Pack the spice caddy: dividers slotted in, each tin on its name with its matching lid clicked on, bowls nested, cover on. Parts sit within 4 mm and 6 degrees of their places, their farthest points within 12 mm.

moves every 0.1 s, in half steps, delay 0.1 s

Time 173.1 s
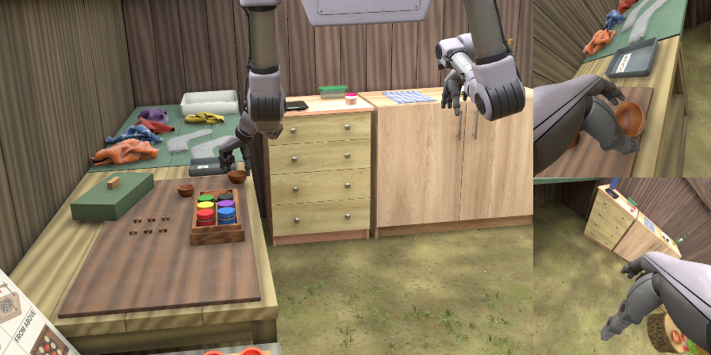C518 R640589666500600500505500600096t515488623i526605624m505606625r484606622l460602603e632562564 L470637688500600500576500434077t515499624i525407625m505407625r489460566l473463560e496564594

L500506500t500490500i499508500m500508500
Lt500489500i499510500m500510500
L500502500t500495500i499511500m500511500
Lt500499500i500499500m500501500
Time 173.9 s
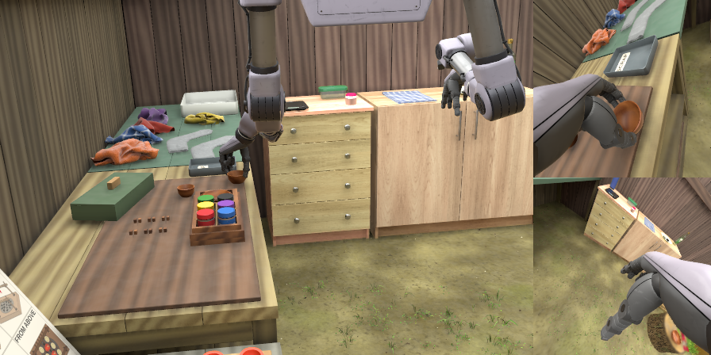C518 R640589666500600500505500600096t515488623i526605624m505606625r484606622l460602603e632562564 L470638688500600500576500435057t514488624i524415626m505416625r489460563l473463557e496563595

L500484500t504456487i498525496m500524494r500500497l500500498
L500466500l500500498
L499438498t505457487i498524496m500523494r500500497l500500498
L498416491t505460489i498522497m500521495r500499497l500499498
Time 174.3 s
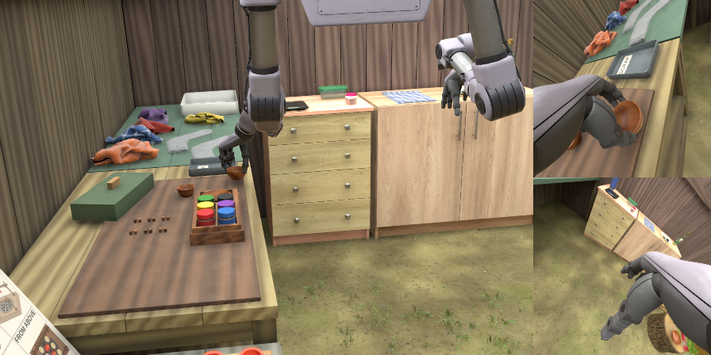C518 R640589666500600500505500600096t515488623i526605624m505606625r484606622l460602603e632562564 L470630688500600500576500435057t513488625i524416625m505416625r489460560l473463555e496564592

L495416467t505463490i498520497m500520495l500499498
L491432439t505466492i499519498m500518496r500499498l500499498
L484462414t505468493i499518498r500499498l500499498
L482486401t504469493i499517498m500517497
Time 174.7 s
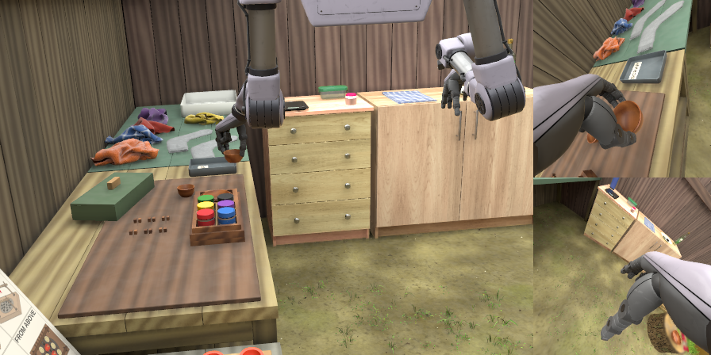C518 R640589666500600500505500600096t515488623i526605624m505606625r484606622l460602603e632562564 L468616676500600500576500434057t515488625i524416625m505416625r488459557l473461552e494565578

L481498396m500516497r500499499l500499499
L481502396r500499499l500499499
L481502396499500502500t503466492i499518498m500517496
L483500399t503465492i499519498m500518496
